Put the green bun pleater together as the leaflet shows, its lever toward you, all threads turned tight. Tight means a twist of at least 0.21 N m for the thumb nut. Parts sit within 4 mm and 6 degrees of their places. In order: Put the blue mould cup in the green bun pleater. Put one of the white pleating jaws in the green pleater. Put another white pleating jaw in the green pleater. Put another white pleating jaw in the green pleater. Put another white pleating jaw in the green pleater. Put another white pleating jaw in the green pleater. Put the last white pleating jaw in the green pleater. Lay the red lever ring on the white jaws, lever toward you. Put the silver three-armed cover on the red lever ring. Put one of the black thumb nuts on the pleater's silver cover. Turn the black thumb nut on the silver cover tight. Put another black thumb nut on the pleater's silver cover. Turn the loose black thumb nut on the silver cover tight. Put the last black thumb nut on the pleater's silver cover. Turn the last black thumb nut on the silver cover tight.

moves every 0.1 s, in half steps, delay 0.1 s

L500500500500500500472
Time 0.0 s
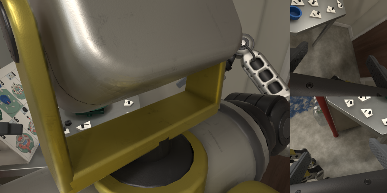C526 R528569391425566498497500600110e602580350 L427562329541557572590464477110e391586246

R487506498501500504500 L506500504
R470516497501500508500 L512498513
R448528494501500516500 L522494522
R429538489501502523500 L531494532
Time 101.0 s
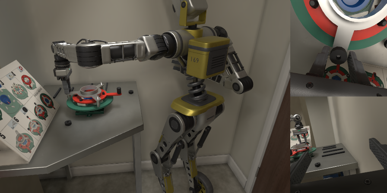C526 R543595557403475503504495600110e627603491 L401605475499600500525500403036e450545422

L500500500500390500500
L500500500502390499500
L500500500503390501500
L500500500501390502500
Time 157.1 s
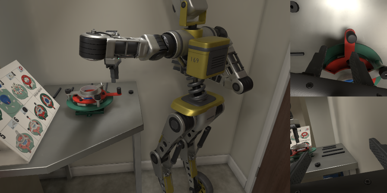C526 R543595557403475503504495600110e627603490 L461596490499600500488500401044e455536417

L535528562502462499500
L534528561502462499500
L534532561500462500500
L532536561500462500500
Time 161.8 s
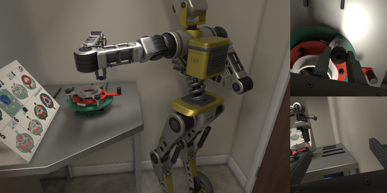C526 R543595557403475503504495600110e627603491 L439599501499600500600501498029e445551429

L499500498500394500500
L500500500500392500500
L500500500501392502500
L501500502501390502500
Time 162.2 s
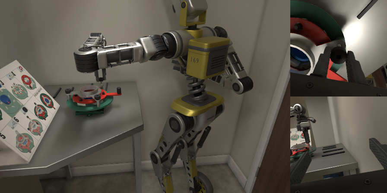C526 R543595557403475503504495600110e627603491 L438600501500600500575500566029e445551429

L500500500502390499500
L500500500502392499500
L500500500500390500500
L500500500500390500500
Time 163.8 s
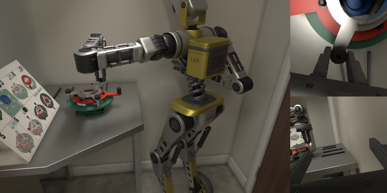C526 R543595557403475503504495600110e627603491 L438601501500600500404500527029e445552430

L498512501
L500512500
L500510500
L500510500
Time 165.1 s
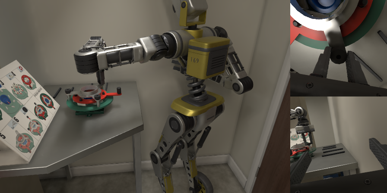C526 R543595557403475503504495600110e627603491 L438604501500600500447500585029e445553430

L500504500500612500500
L500504500500612500500
L500504500500610500500
L500504500500610500500
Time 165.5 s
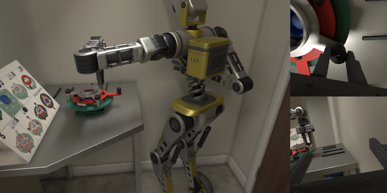C526 R543595557403475503504495600110e627603491 L438604501500600500527500596029e445553430

L500504500500612500500
L500504500502612499500
L500504500502610499500
L500504500501610502500
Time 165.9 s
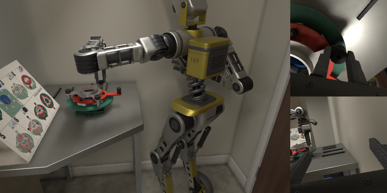C526 R543595557403475503504495600110e627603491 L438604501500600500589500545029e445553430

L500504500501612502500
L500504500500612500500
L500504500500610500500
L500504500500610500500e499492496
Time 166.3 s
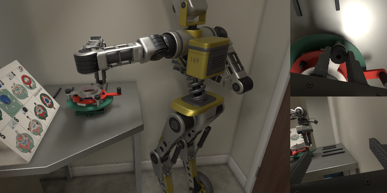C526 R543595557403475503504495600110e627603491 L438604501500600500594500465029e445553430

L500504500500612500500
L500504500500612500500
L500504500501610502500
L500504500501610502500
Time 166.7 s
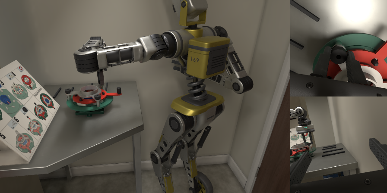C526 R543595557403475503504495600110e627603491 L438604501500600500537500407029e445552430

L500504500500610500500
L500504500500610500500
L500504500500610500500
L500504500500612500500
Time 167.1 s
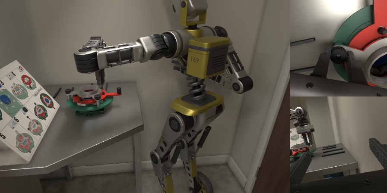C526 R543595557403475503504495600110e627603491 L438604501500600500457500410029e445552430

L500504500500612500500
L500502500500602500500
L500502500500564500500
L500502500500524500500
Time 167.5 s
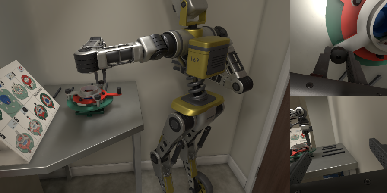C526 R543595557403475503504495600110e627603491 L438604501500600500405500468029e445552430

hold
hold
L500502500500454500510
L500502500500408500507
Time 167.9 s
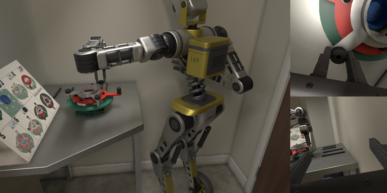C526 R543595557403475503504495600110e627603491 L438604501500600500402500478029e445552430

L500502500500390500500
L500500500502388499500
L500500500502390499500
L500500500500390500500
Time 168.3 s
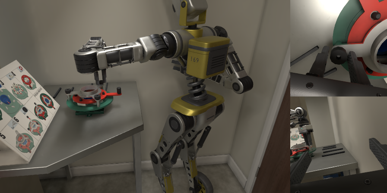C526 R543595557403475503504495600110e627603491 L438605501500600501444500417036e445552429

L500500500499390498500
L500500500499390498500
L500500500500390500500
L500500500500390500500
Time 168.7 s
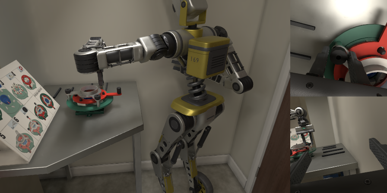C526 R543595557403475503504495600110e627603491 L438605501501600500524500403036e445552429

L500500500500390500500
L500500500500390500500
L500500500500390500500
L500500500500390500500
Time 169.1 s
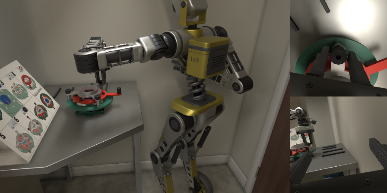C526 R543595557403475503504495600110e627603491 L438605501500600500588500452036e445552429

L500500500500390500500
L500500500500390500500
L500500500502390499500
L500500500502390499500
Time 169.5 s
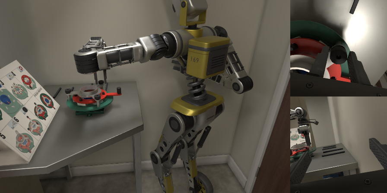C526 R543595557403475503504495600110e627603491 L438605501500600500594500533036e445553430

L500500500499390498500
L500500500499390498500
L500500500500390500500
L500500500500390500500
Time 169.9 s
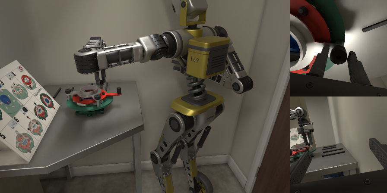C526 R543595557403475503504495600110e627603491 L438605501500600501539499592036e445553429

L500500500499388498500
L500500500499388498500
L500500500500390500500
L500500500500390500500
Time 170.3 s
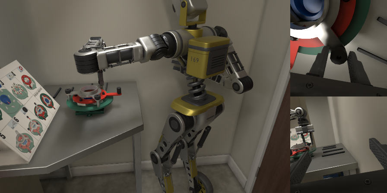C526 R543595557403475503504495600110e627603491 L438605501500600500457500590036e445553429

L500500500500390500500
L500500500499398498500
L500500500499436498500
L500500500500478500500
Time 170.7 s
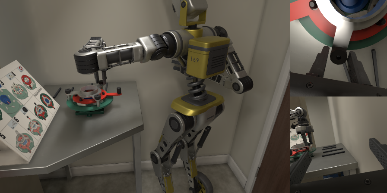C526 R543595557403475503504495600110e627603491 L438605501500600500405500531036e445553429

hold
hold
L500502500500546500464
L500502500500592500500
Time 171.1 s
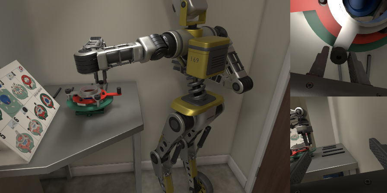C526 R543595557403475503504495600110e627603491 L438605501500600501402500522036e445553429

L500500500500610500500
L500500500500610500500
L500500500501610502500
L500500500501610502500
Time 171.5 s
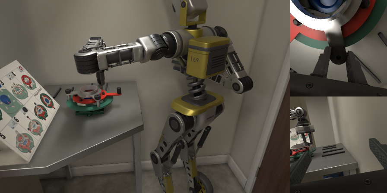C526 R543595557403475503504495600110e627603491 L438605501500600500453500588029e445553430

L500500500501610502500
L500500500501612502500
L500500500500612500500
L500500500500610500500
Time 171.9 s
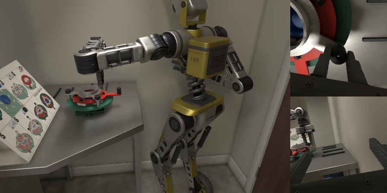C526 R543595557403475503504495600110e627603491 L438605501500600500524500597029e445553430

L500500500501610502500
L500500500500610500500
L500500500500610500500
L500500500501610502500
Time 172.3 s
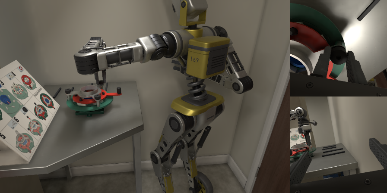C526 R543595557403475503504495600110e627603491 L438605502500600500592500538029e445554430

L500500500500610500500
L500500500500610500500
L500500500503610501500
L500500500502610499500
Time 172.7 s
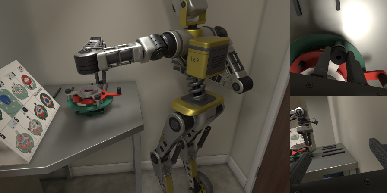C526 R543595557403475503504495600110e627603491 L438605502500600500594500467029e445554430

L500500500500612500500
L500500500501612502500
L500500500501610502500
L500500500501610502500
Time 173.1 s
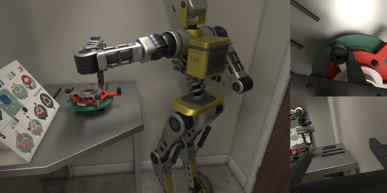C526 R543595557403475503504495600110e627603491 L438605501500600500538500408029e445554430

L500500500500610500500
L500500500500610500500
L500500500502610499500
L500500500500610500500
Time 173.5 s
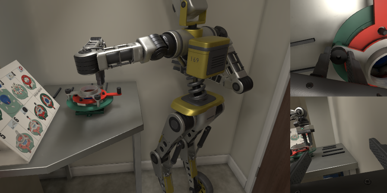C526 R543595557403475503504495600110e627603491 L438605501500600500458500409029e445554430

L500500500500610500500
L500500500502604499500
L500500500502564499500
L500500500500522500500
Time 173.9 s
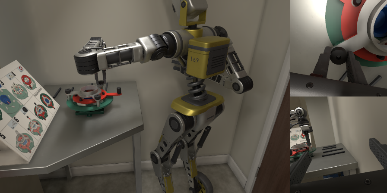C526 R543595557403475503504495600110e627603491 L438605501500600500405500469029e445554430

hold
hold
L500500500500454500510
L500500500500408500507
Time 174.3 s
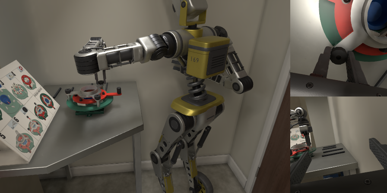C526 R543595557403475503504495600110e627603491 L438605501500600500403500474030e445554430

L500500500500390500500
L500500500500390500500
L500500500500390500500
L500500500500390500500
